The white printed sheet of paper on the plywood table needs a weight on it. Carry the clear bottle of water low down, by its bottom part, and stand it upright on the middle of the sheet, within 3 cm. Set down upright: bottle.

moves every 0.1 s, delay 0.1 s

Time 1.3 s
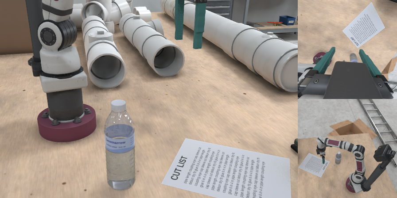C524 R520541433500600500538500407080

hold
R498501495499500499500
R496503488497501498500
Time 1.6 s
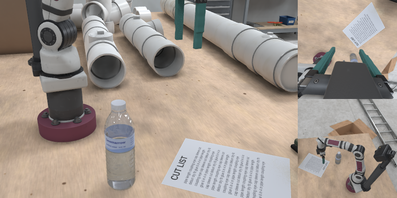C524 R520541433500600500538500407080

R492506476493503496500
R488509463488505495500
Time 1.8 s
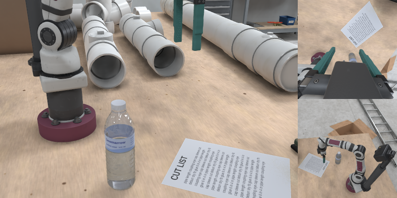C524 R519542429502600497537496407080

R485510455485507493500
R483511450484508492500
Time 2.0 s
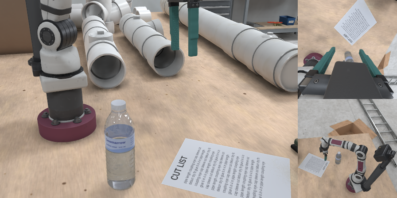C524 R516545420507599488532486406080

R483512448484508492500
R483511448484508492500
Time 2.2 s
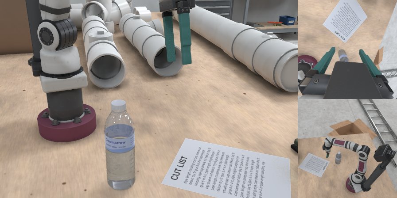C524 R513547409512596476525474407080

R482509448484509492500
R480508448484509491500
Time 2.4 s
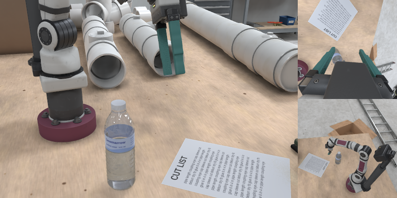C524 R509550398516592465518462409080

R479507448485508490500
R477507448486507489500
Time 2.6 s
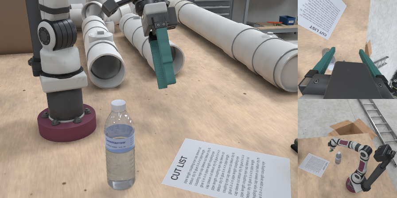C524 R505552387520587454509452413080

R474508450487505488500
R471509453488504487500
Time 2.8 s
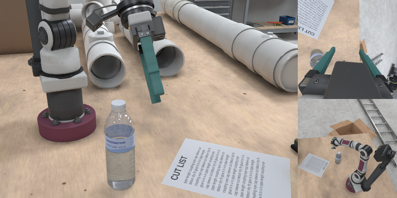C524 R500553375525580446500444417080

R468513460492502487500
R465519469497499486500
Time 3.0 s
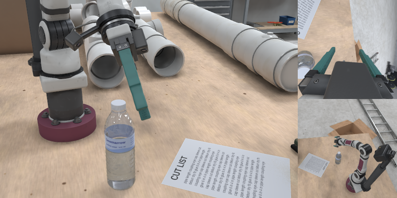C524 R494556366532573439493438422080

R462523480501497486500
R461528493506495486500
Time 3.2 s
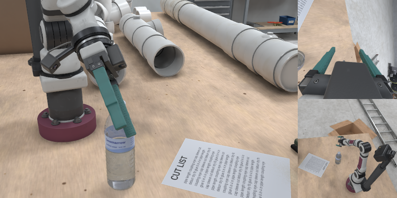C524 R487561360541569440488439422080

R464532507510494487500
R468533518513494488500
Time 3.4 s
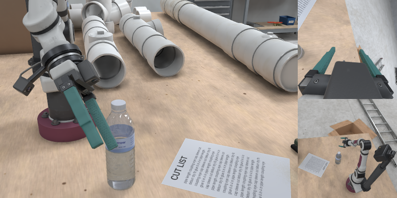C524 R479567359550567446485445418080

R473531525514494489500
R477530530514494490500
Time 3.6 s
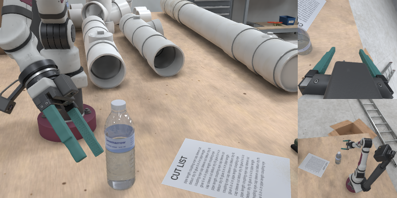C524 R472574364559567455485455412080

R480529533514494490500
R483528535515493490500
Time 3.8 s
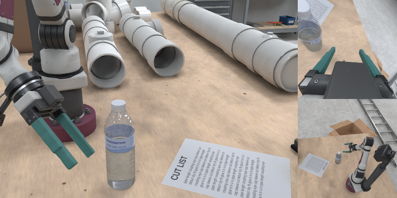C524 R467580370566566465486465407080

R487528538515493489500
R491528540514493489500
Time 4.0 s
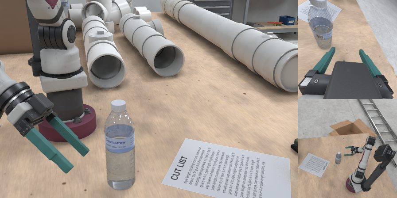C524 R464586378573564475488477404080

R495527538513493490500
R500524534512494492500
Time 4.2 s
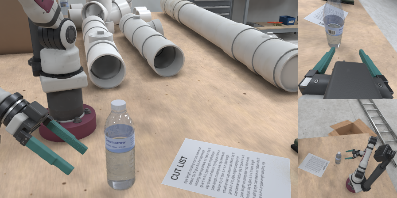C524 R462592387579559485491487401080

R502519527509495494500
R503513518506496496500
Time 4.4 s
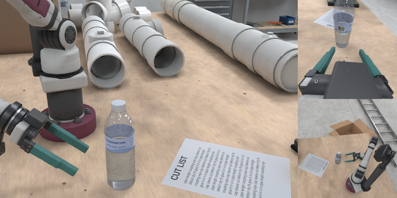C524 R462597394583555493494496400080

R502508510
hold
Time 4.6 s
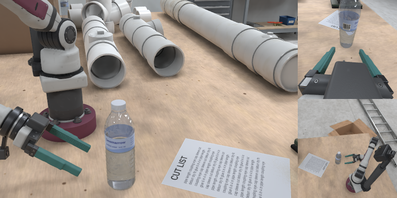C524 R462599397585553497497499400080

hold
hold
hold
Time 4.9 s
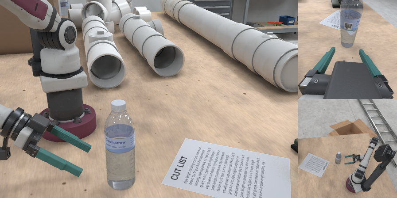C524 R462600397585553497497500400080

R506502500
R513505499
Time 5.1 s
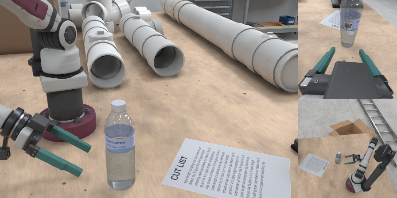C524 R463600397585553497497500400080

R524508499
R532511499
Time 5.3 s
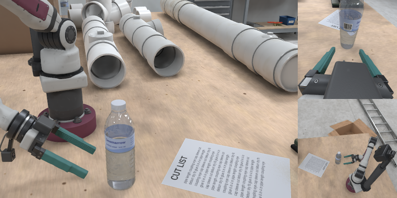C524 R466601397585553497497500400080

R536512498
R536511498
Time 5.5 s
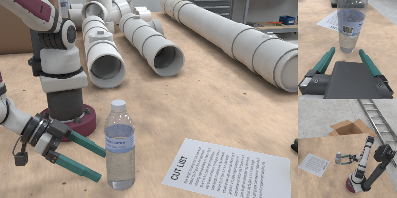C524 R474604397585553497497500400080

R531509499
R525507499
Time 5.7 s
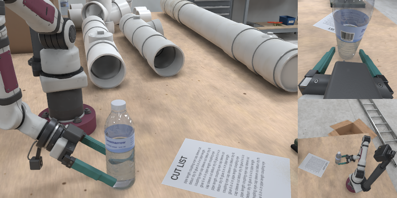C524 R482606397585553498497500400080

R517504499
R510502499
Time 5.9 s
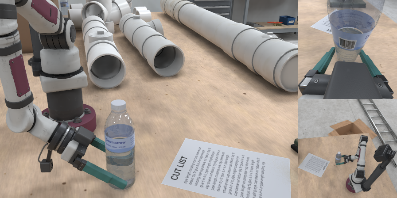C524 R487607397584553498497500400080

R505501499
hold
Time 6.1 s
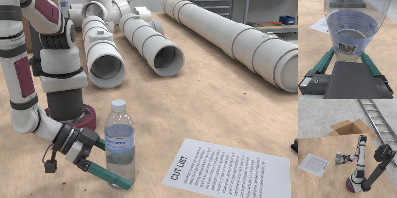C524 R488608396585553497497500400080

hold
R500500500500500500497
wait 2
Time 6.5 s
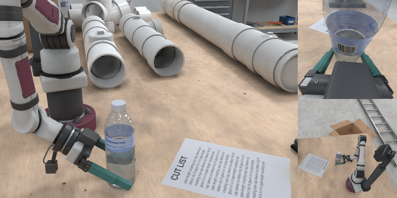C524 R488608396585553497497500400080

R500500500500500500497
hold
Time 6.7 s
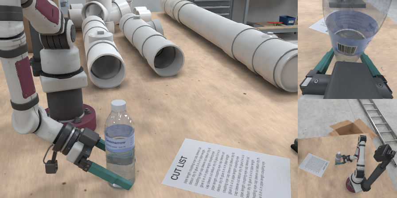C524 R489608396585553497497500400077

R500500500500500500497
hold
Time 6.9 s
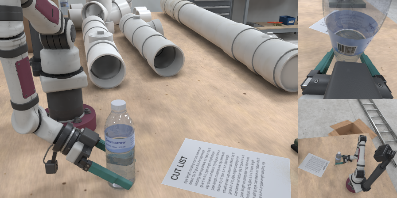C524 R489608396585553497497500400075

R500499500500500500497
hold
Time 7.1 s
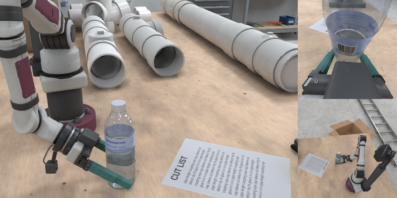C524 R489608396585553497497500400072

R500500500500500500497
hold
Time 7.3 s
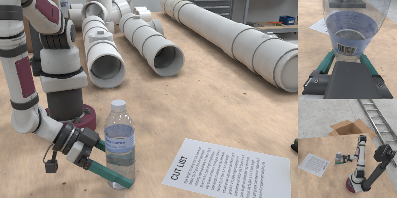C524 R488608396585553497497500400069

R500500500500500500497
hold
